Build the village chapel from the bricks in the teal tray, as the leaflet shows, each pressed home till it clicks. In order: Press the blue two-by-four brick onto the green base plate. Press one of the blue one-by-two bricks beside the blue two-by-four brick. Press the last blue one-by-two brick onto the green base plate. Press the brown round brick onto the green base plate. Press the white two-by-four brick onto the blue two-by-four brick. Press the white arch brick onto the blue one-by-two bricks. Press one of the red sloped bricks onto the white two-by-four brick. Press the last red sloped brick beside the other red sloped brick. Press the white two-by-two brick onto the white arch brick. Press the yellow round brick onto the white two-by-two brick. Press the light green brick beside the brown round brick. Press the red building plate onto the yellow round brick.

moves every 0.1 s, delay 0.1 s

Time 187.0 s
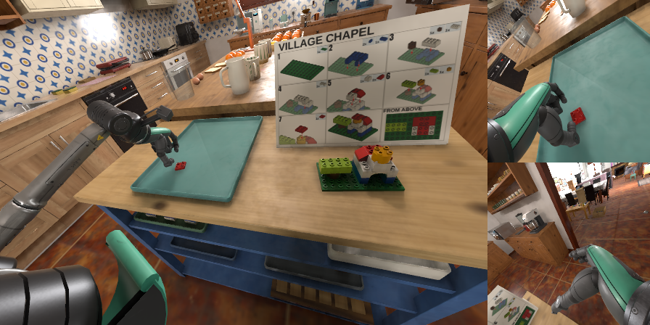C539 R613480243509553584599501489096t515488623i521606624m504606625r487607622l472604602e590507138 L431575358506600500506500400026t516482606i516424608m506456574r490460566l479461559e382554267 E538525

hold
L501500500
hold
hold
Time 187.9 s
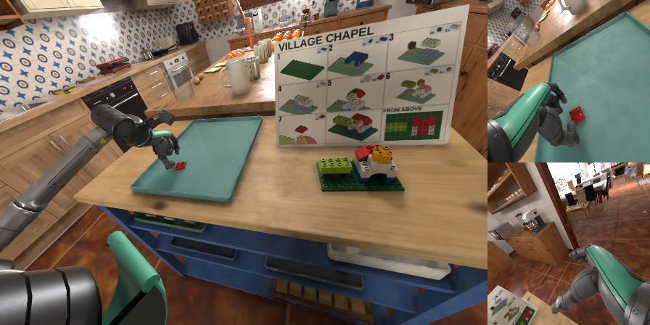C539 R613480243509553584599501489096t515488623i521606624m504606625r487607622l472604602e590507138 L431578358505600500507500400026t516482606i516424608m506456574r490460566l479461559e382553267 E538525

L502516498e501506496
L501510499
L500505500
hold
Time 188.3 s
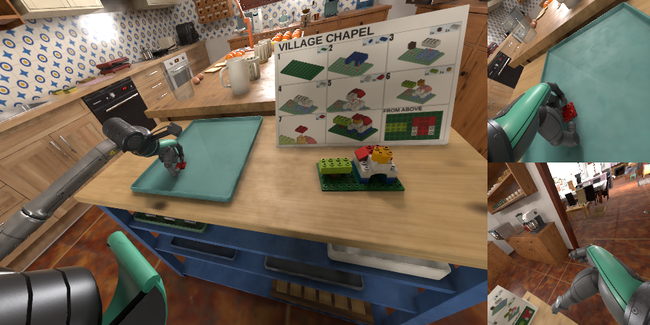C539 R613480243509553584599501489096t515488623i521606624m504606625r487607622l472604602e590507138 L432585357505600500507500400026t516482606i516424608m506456574r490460566l479461559e382555265 E538525

hold
Lt500498500i500503500
Lt501492500i501508500
Li500504500
Lt500498499i500502499m500500499r500500499l500500499
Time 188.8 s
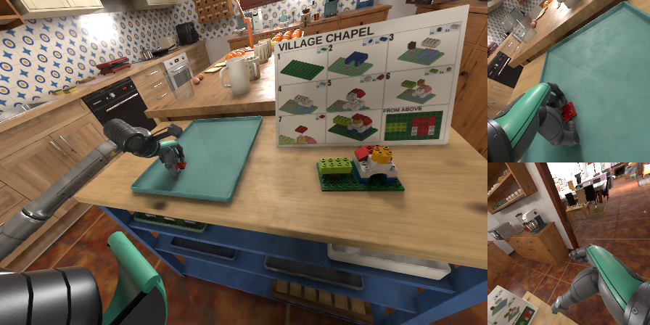C539 R613480243509553584599501489096t515488623i521606624m504606625r487607622l472604602e590507138 L432585357505600500507500400021t516479606i517428608m506456574r490460566l479461559e382555265 E538525

Lt501496498i501505497m500500497r500500497l500500497
Lt501491497i502511496l501500497
Lm500500497r500500497
Lt501489497i502510497m500500497r500500497l501499498
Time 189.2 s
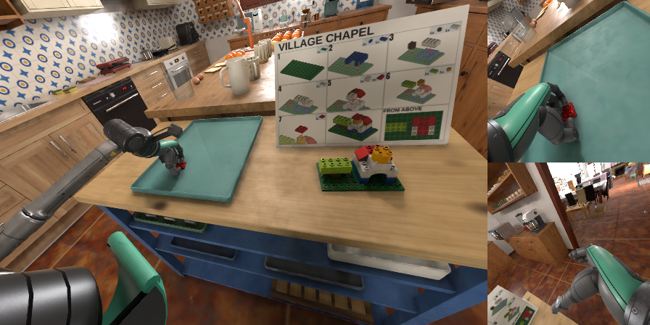C539 R613480243509553584599501489096t515488623i521606624m504606625r487607622l472604602e590507138 L432585357505600500507500400015t517475605i517432606m506456571r490460563l479461557e382555265 E538525

Li502511496m500500497l501499498
Lm500500497r500500497l500500498
Lm500500497l500500498
L500500500m500500497r500499497l500500498
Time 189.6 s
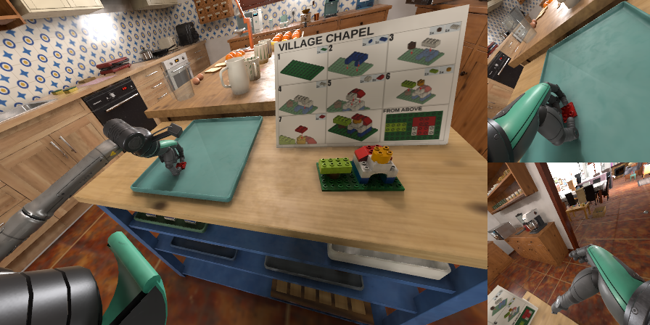C539 R613480243509553584599501489096t515488623i521606624m504606625r487607622l472604602e590507138 L432585357505600500507500400015t517474606i518432607m507456568r490460560l479460554e382555265 E538525

L501496500
L503490499500501500500m500499497l500499498
L507480497r499499498
L514471496500501500500e501497511
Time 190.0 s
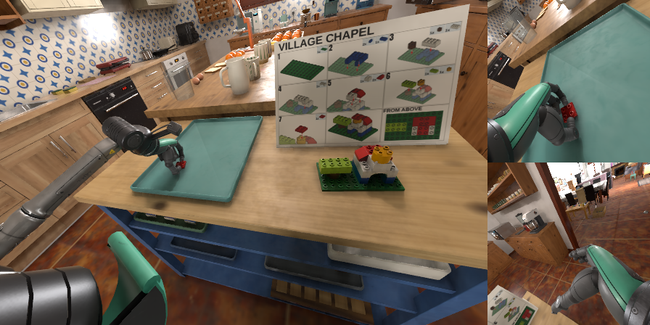C539 R613480243509553584599501489096t515488623i521606624m504606625r487607622l472604602e590507138 L432583357505600500507500400015t517474607i518432607m507456564r490459558l479460552e382554265 E538525

L524466493500502500500
L533465490500502500500r500498499l500499500
L541469488500502500500
L546473487500503500500e509481532
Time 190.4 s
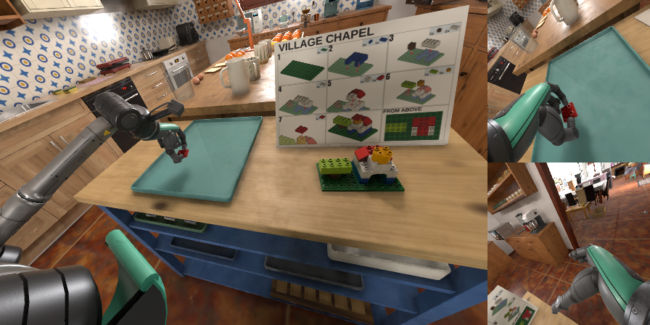C539 R613480243509553584599501489096t515488623i521606624m504606625r487607622l472604602e590507138 L442569354505600500504500400015t517474607i518432607m507455563r490458556l478459551e383551273 E538525

L549478486500503500500e514480535
L551482485500502500500e516477536
L552485484499503499500
L552488484499503499500
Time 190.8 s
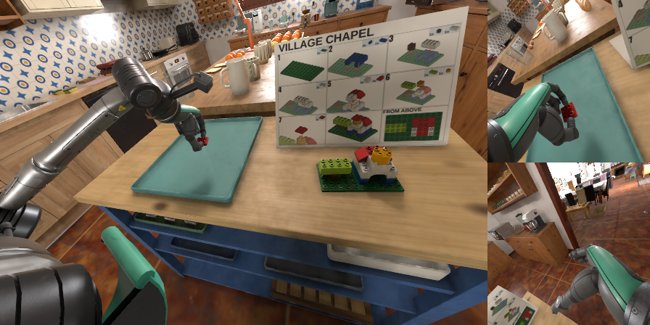C539 R613480243509553584599501489096t515488623i521606624m504606625r487607622l472604602e590507138 L463559348505600501501501400015t517474607i518432607m507455563r490457556l478458551e388541287 E538525

L553487485500502500500
L553490484500502500500
L553492483500503499500
L553493483500503499500e540467525
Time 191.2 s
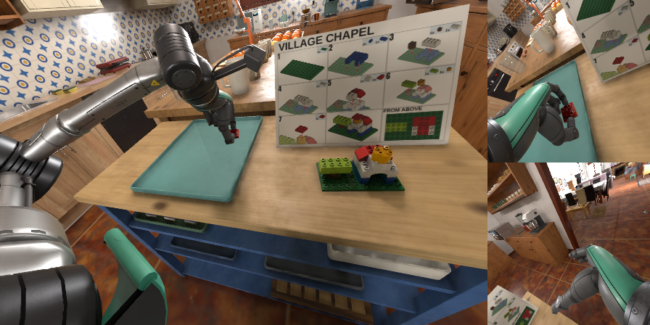C539 R613480243509553584599501489096t515488623i521606624m504606625r487607622l472604602e590507138 L486554341504600500497500400015t518474607i518432607m507455563r490457556l478458551e400527302 E538525

L553495484499503500500e543467522
L553495484500503500500e547471519
L554497484500503499500e549477516
L554497484500503499500e550477511
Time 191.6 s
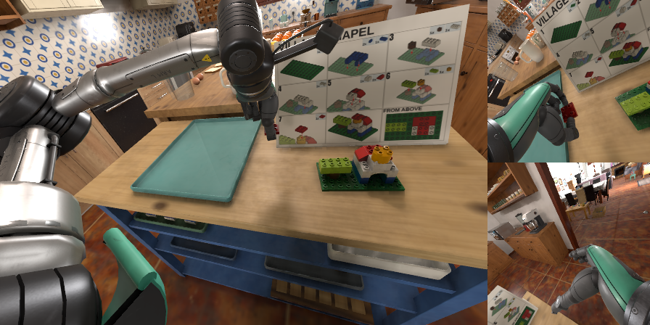C539 R613480243509553584599501489096t515488623i521606624m504606625r487607622l472604602e590507138 L509552334504600500493500400015t518474607i518432607m507455563r490457556l478458551e420513312 E538525

L553500483
L553501483500502499500
L553504484500503499500
L552507484500503499500
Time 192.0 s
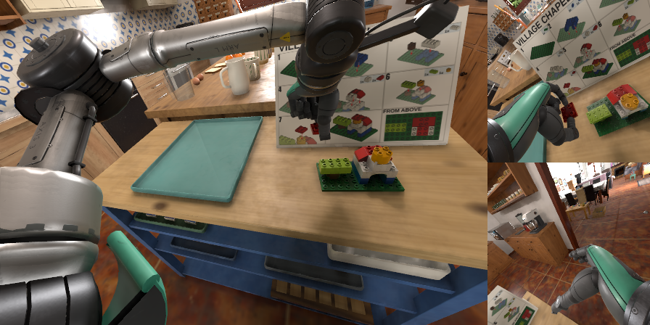C539 R613480243509553584599501489096t515488623i521606624m504606625r487607622l472604602e590507138 L532552327504600499490500401015t518474607i518432607m507455563r490457556l478458551e443506316 E538525

L547512485500503499500
L541515487
L529516492500502499500
L518515495
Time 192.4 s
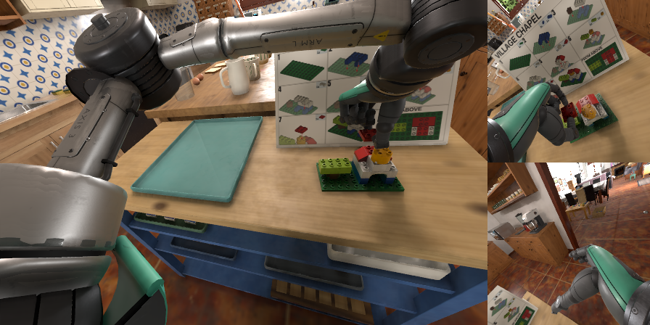C539 R613480243509553584599501488096t515488623i521606624m504606625r487607622l472604602e590507138 L553557320504600499486499401015t518474607i518432607m507455563r490457556l478458551e464505315 E538525

L507511498
L502506500
hold
hold
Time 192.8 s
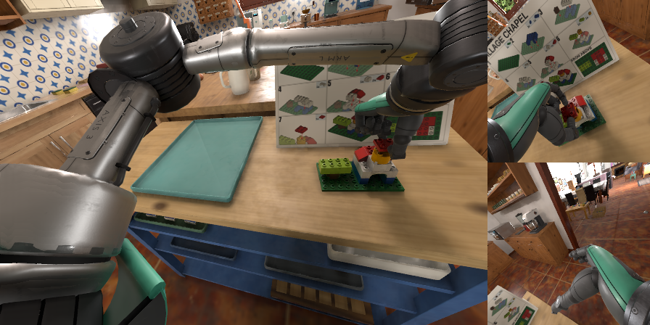C539 R613480243509553584599501489096t515488623i521606624m504606625r487607622l472604602e590507138 L558562319505600499485499401015t518474607i518432607m507455563r490457556l478458551e469507315 E538525

hold
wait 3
L500501500
L500503500
L500505499
